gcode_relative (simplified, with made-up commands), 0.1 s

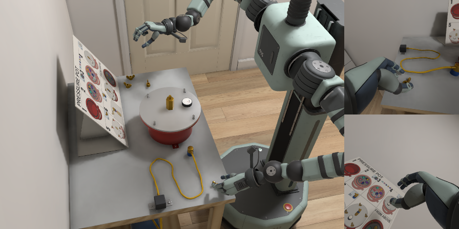R 551 -250 257, 77 29 -57, 58 4 81, 35, tips 13 15 105, 20 63 105, 5 63 106, -8 34 55. L 378 312 40, 34 -63 -70, -88 -47 0, 20, tips 13 -17 105, 13 -61 105, 5 -36 63, -8 -34 56. Base. Camera 677 952 1101, -14 -67 -73, -98 21 0

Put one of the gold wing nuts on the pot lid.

T1 G91 G1 X0.0 Y0.0 Z0.0 A0.0 B0.0 C0.0 S35.5
T2 G91 G1 X-0.2 Y0.2 Z-7.5 A0.0 B0.0 C0.0 S15.6
T2 M100 (thumb) 0.0 -4.9 0.0
T2 M100 (index) 0.4 1.4 0.8
